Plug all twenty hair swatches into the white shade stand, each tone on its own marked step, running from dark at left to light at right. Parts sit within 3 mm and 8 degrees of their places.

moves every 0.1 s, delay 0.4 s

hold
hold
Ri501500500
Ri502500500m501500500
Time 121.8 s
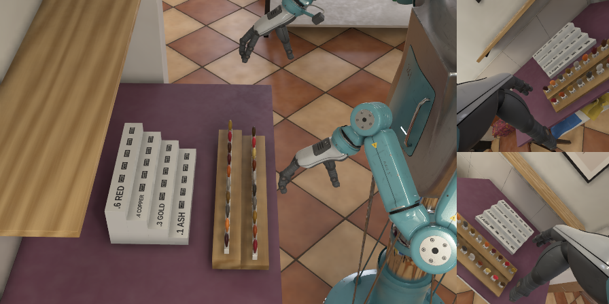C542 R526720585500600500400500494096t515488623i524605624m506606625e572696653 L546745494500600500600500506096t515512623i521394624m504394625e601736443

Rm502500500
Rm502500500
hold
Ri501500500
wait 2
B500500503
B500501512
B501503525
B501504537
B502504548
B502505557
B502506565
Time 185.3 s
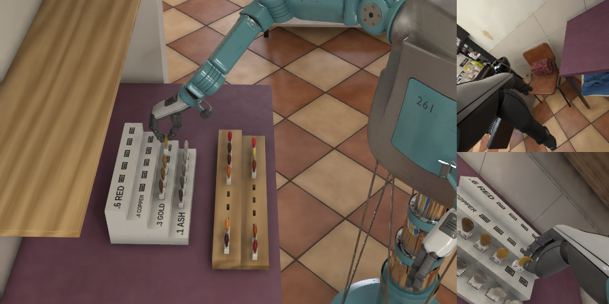C542 R458776571492600500400492503005t515537624i525556625m507556625e534698617 L599745437500600500572500569096t515512623i521394624m504394625e675736433

R500508500
R500505500
hold
hold
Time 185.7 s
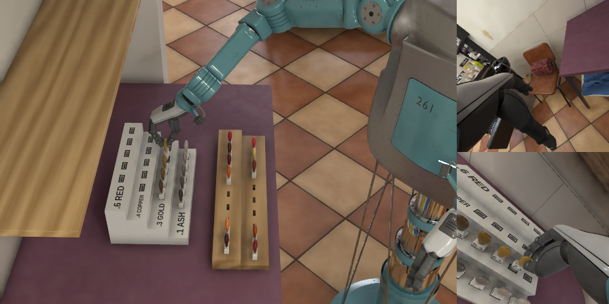C542 R458781572497600501401496512005t515537624i525556625m507556625e534704614 L599745437500600500572500569096t515512623i521394624m504394625e675736433

R501507501500499501500t504520492i497489496m499491496
R503510501500498502500m499490496
R503513501
R503514502t503520492
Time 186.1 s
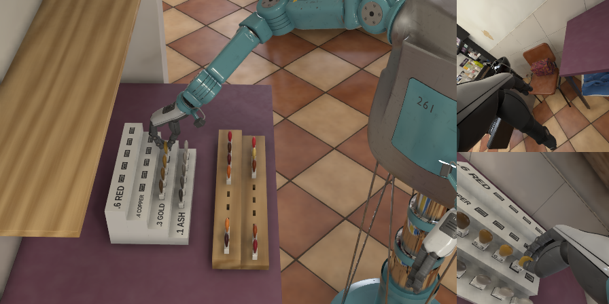C542 R458782572496600501401496512005t515537624i525556625m507556625e534705614 L599745437500600500572500569096t515512623i521394624m504394625e675736433

hold
R502510502
hold
hold
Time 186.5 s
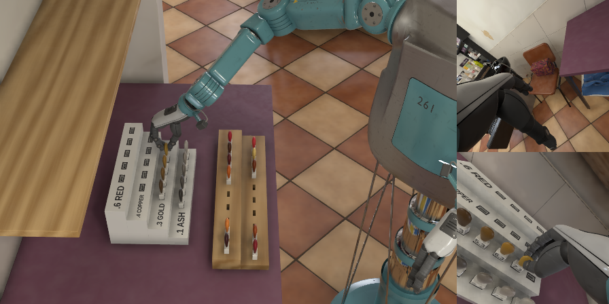C542 R458784572494600500401494511004t516537624i525556625m507556625e534706614 L600745437500600500572500569096t515512623i521394624m504394625e675736433

R501507501t502515495i497491497m499493497
R500504500t501505498i499497499m499498499
R500503500t500499500i500501500m500501500
R500500500t500499500
R501491500t500499500i500502500m501502500
R502481501t500498500i500502500m500502500
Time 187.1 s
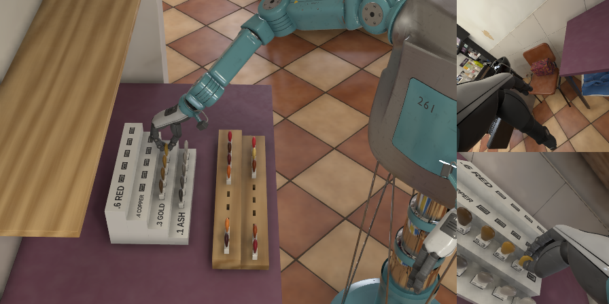C542 R458784572493600500401493511005t516537624i524556626m507556625e535706614 L600745437500600500572500569096t515512623i521394624m504394625e675736433

R512477502t500496500i500506500m500506500
R524479503500499501500t500497500
R537485504500498500500
R546492505500498500500t500499500m499501500
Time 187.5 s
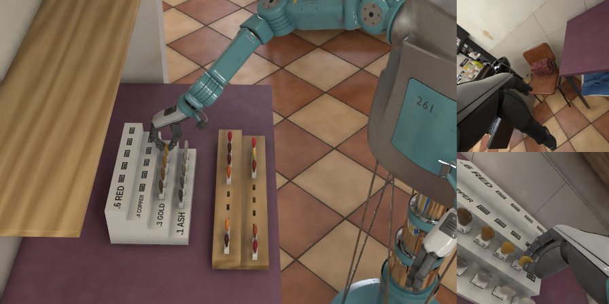C542 R458783572494600501401494511009t515534624i524558626m507558625e534705614 L599745437500600500572500569096t515512623i521394624m504394625e675736433

R551499506500498500500i499500500
R552504507500498500500
R551508506500498499500
R551511506500498499500
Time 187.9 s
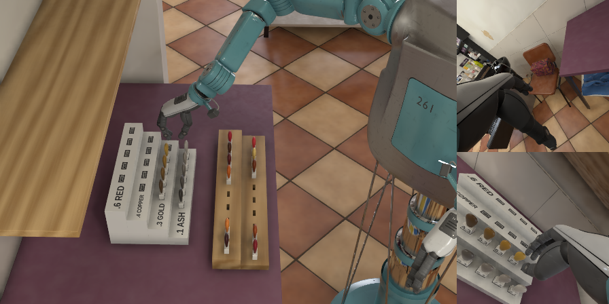C542 R467774573493600501401493509017t515531624i524563626m507563625e535691620 L599745437500600500572500569096t515512623i521394624m504394625e675736433

R550513506500498499500
R549515505500498500500
R546518504500498500500
R542519503
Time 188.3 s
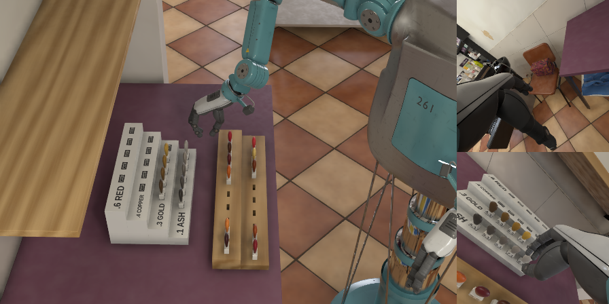C542 R489775575493600501400493506018t515531624i524563626m506563625e535677621 L599745437500600500572500569096t515512623i521394624m504394625e675736433

R533517502
R523514501
R512508500
hold
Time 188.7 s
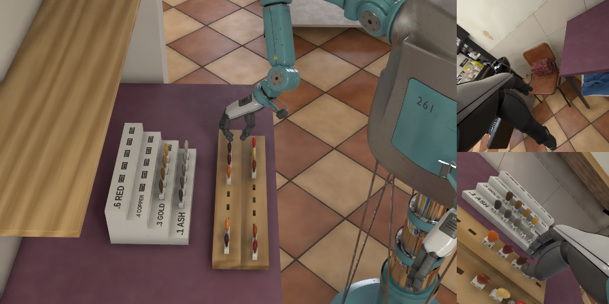C542 R507780577493600500400493504018t515531624i524563626m506563625e535679622 L599745437500600500572500569096t515512623i521394624m504394625e675736433

R501500500
hold
R500502501
R499510501500499500500
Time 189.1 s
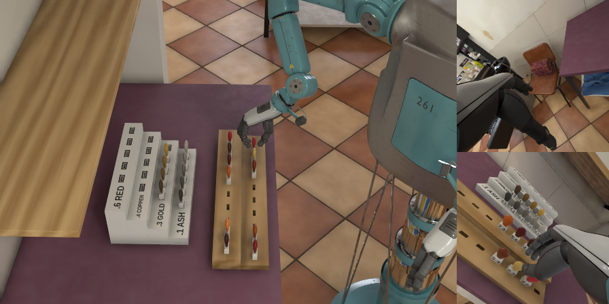C542 R520787578493600500400493503018t515531624i524563626m506563625e537687624 L599745437500600500572500569096t515512623i521394624m504394625e675736433

R500517500t500501501i500496500m500497500
R500518500t500503501i500494500m500495500
R500513500t500504500m500495500
R500507500t500506500i500494500m500495500
Rt500506500i500494500m500495500
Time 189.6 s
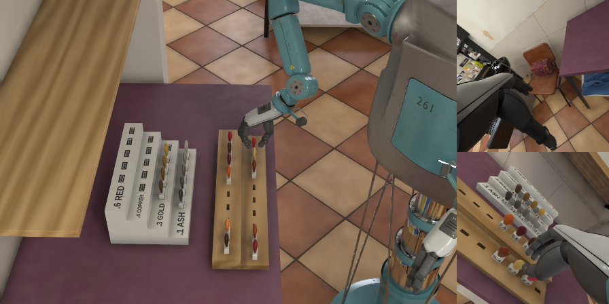C542 R520789578493600500400493503018t515531624i524563626m506563625e538688624 L599745437500600500572500569096t515512623i521394624m504394625e675736433

Rt499500500i500498500m500495500
R500498500t500505498i499496498m500498499
R499488500t501513495i499494497m500496497
R496476500t502521492i498491496m499494496
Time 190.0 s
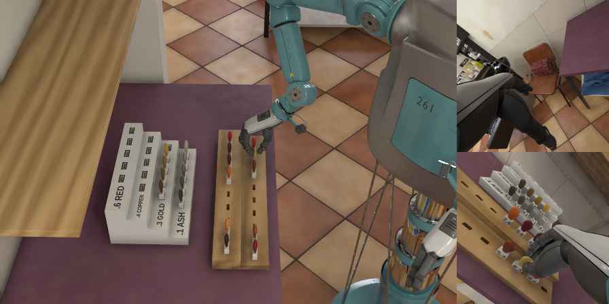C542 R520794578493600500400493502009t515534625i524558626m506558625e539694624 L599745437500600500572500569096t515512623i521394624m504394625e675736433

R489464501t503521492i498490496m499492495
R481457501m499491496
R472455502
R465458503e500447490
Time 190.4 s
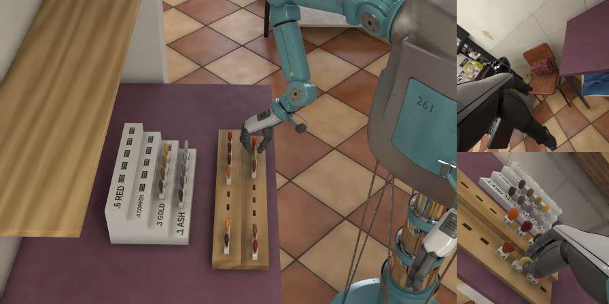C542 R520794578493600500400493502007t515534625i524556626m506556626e539692624 L599745437500600500572500569096t515512623i521394624m504394625e675736433

R458467504e504459493
R452476505
R448488505
R446498505
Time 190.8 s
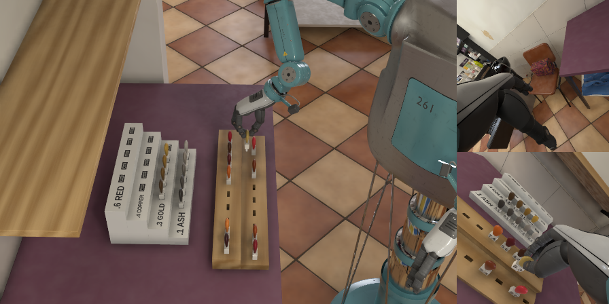C542 R512776579493600500400493502005t515536624i524556626m506556625e535672621 L599745437500600500572500569096t515512623i521394624m504394625e675736433

R446508505500500501500
R447514505
R450518504
R454519503
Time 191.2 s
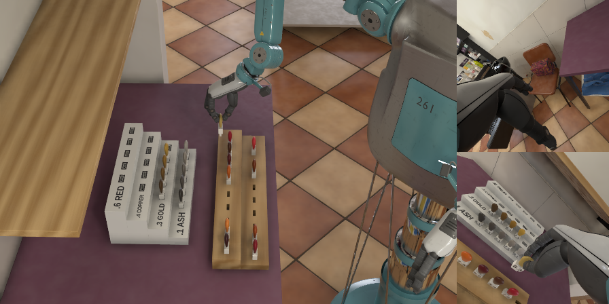C542 R493765581493600500400493502005t515536624i524556626m506556625e536659618 L599745437500600500572500569096t515512623i521394624m504394625e675736433

R463517503
R473514504
R486508502
R496504500
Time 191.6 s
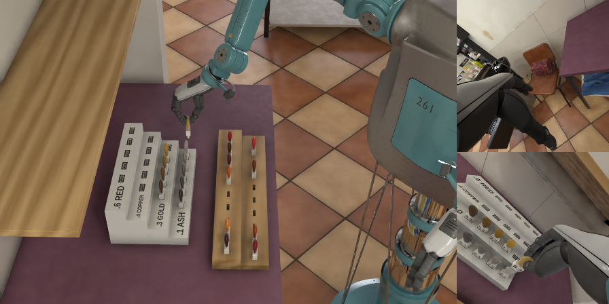C542 R471770582493600500400493502005t515536624i524556626m506556625e533672619 L599745437500600500572500569096t515512623i521394624m504394625e675736433

R500501499
hold
R500501500500501500500
R499507501500504499500e504516500
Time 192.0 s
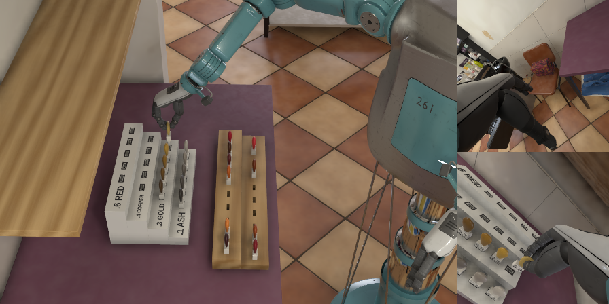C542 R459775584493600500400493502005t515536624i524556626m506556625e536691622 L599745437500600500572500569096t515512623i521394624m504394625e675736433

R498512501501506499500
R499514500501504499500
R499510499
R501509500
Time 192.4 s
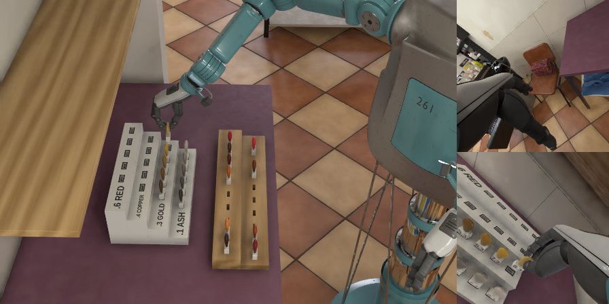C542 R459776583492600500400492502005t515536624i524556626m506556625e536692622 L599745437500600500572500569096t515512623i521394624m504394625e675736433

R501508500
R500505500
hold
hold
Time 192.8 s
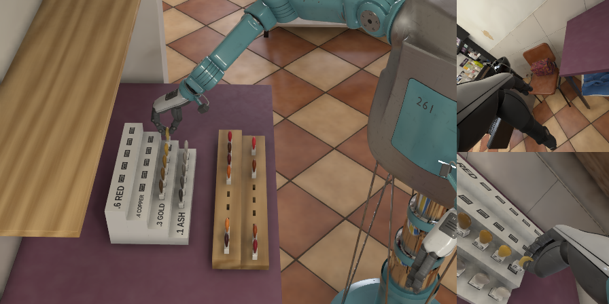C542 R458781584494600501401494508005t515536624i524556626m506556625e538700620 L599745437500600500572500569096t515512623i521394624m504394625e675737433

R501507501499500500500t503521492i497488495m500491495
R502511501m500490495
R503514502t504521492
R503514502500500500500
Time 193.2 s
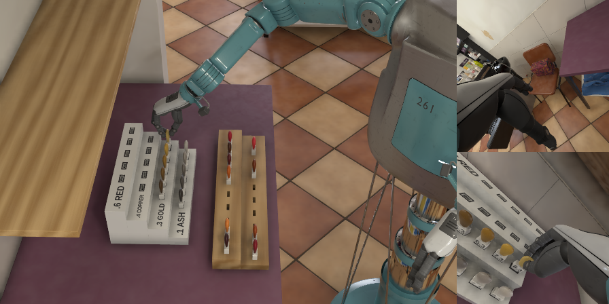C542 R458782583493600501401493508005t515536624i524556626m506556625e538702620 L600745437500600500572500569096t515512623i521394624m504394625e675737433

R502513502
R502510501
hold
hold
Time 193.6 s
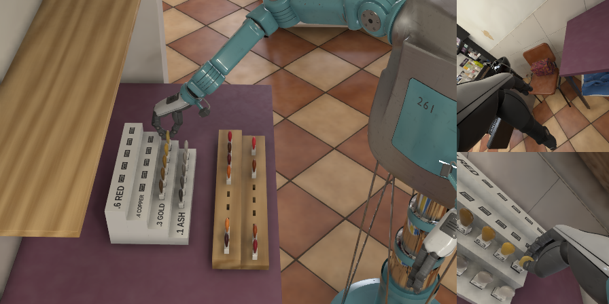C542 R458783583493600500401493508004t515536624i524555625m507556625e539703620 L600745437500600500572500569096t515512623i521394624m504394625e675737433

R501507501t502511497i499494498m499495498
R501504501t500501500i500500501m500499500
R500503500t500499500i500501500m500501500
R500500500t500499500i500501500m500502500
R501490500t500498499i500502499m500502499
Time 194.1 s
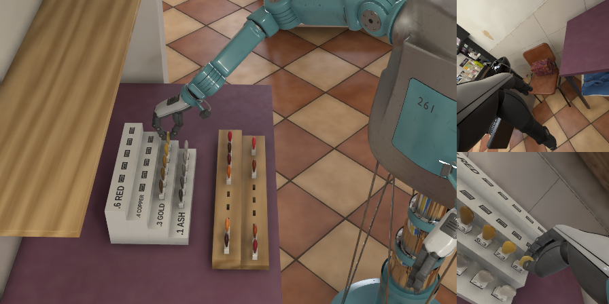C542 R458784584492600500401492508004t515536624i524556625m507556625e539704620 L600745437500600500572500569096t515512623i521394624m504394625e675737433

R503479500t500498500i500503500m500503500
R512475498t500496500i500506499m500505500
R524480496500499500500i500505500
R537492492500498500500t500498500
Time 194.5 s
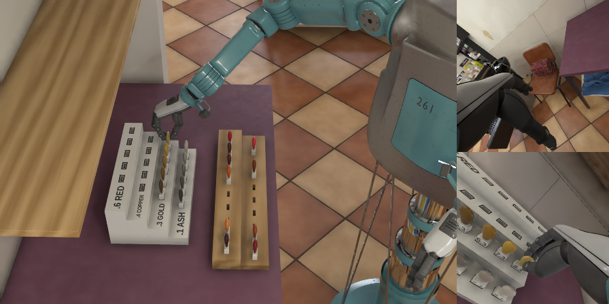C542 R458785584493600500401493508008t515534624i524557626m507557625e539704620 L599745437500600500572500569096t515512623i521394624m504394625e675737433

R547504490500497499500
R553511492
R553512495500499499500
R551511496500498500500
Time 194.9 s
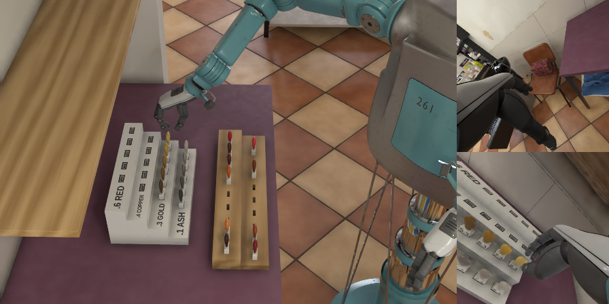C542 R463776583492600500401492508016t515531624i524562625m507562625e536689622 L599745437500600500572500569096t515512623i521394624m504394625e674737433

R547509497
R539506497
R529504498500500499500
R516502500
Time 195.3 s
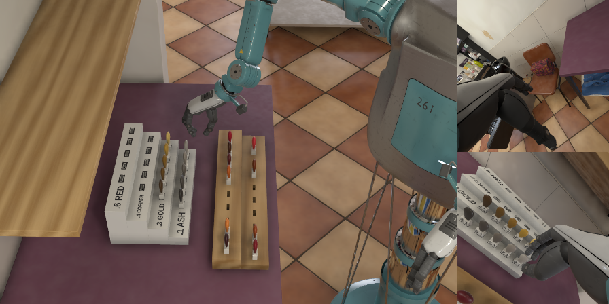C542 R484779580493600501400493504018t515531624i524563626m507563625e533676619 L599745437500600500572500569096t515512623i521394624m504394625e674737433

hold
R500500500
hold
R500502500
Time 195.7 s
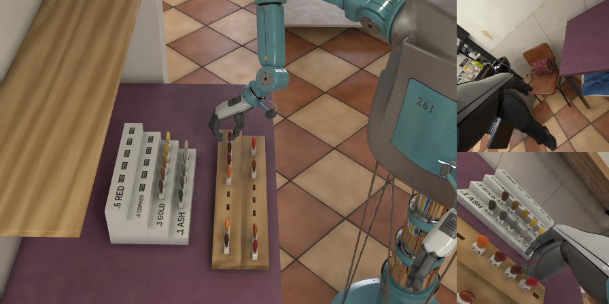C542 R500781578492600500400492503018t515531624i524563626m507563625e533677620 L599745437500600500572500569096t515512623i521394624m504394625e674737433

R500510500
R500516500
R500513500
hold
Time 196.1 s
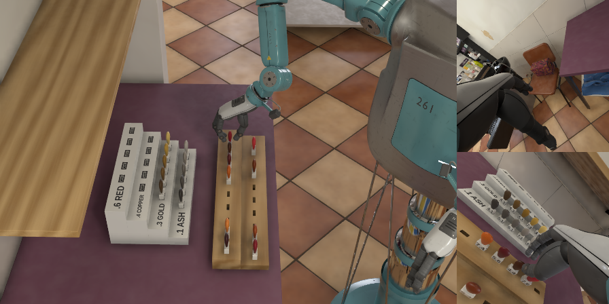C542 R502782578493600500400493503018t515531624i524563626m507563625e533677620 L599745437500600500572500569096t515512623i521394624m504394625e674737433

hold
R500502500t500504500i500494500m500496500
R500507500
R500508500t500504500i500494499m500496500
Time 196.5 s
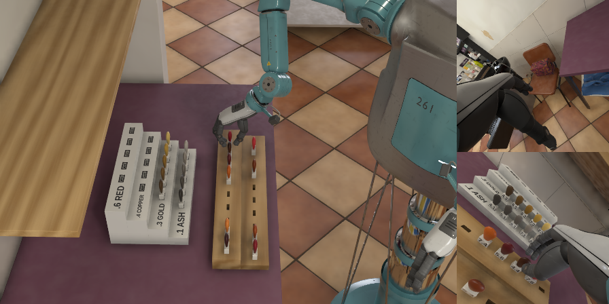C542 R503787578493600501400493503018t515531624i524563626m507563625e535683622 L599745437500600500572500569096t515512623i521394624m504394625e675737433

R500505500t500504500i500494499m500496500
Ri500495500m500496500
Rt500499500i500501500m500496500
R500494500t500504499i499499500m499499500
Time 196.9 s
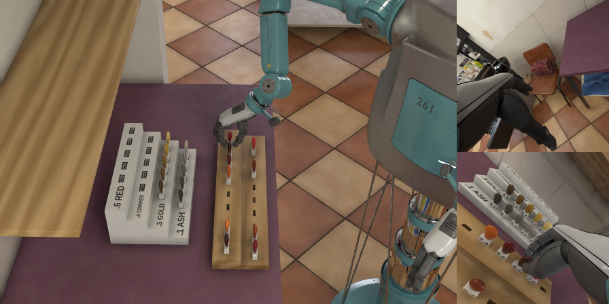C542 R503788578493600500400493503011t515534624i524559626m507560625e536685622 L599745437500600500572500569096t515512623i521394624m504394625e675737433

R499482500t501512496i498496498m499497498e494478495 Le500500500
R493470495t502519493i498491496m499494496e492466493
R483461488t502519493i498490496m499492496e493463491
R474461480i498490496e496473493
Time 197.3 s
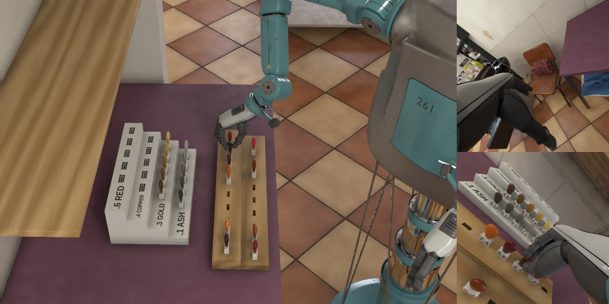C542 R503789578493600500400493503008t515533625i524556626m507557625e536686623 L599745437500600500572500569096t515512623i521394624m504394625e675737433

R465467474e498489497
R460475469m500492496e500516502
R456481467e506549508
R454486468500500501500e511579505
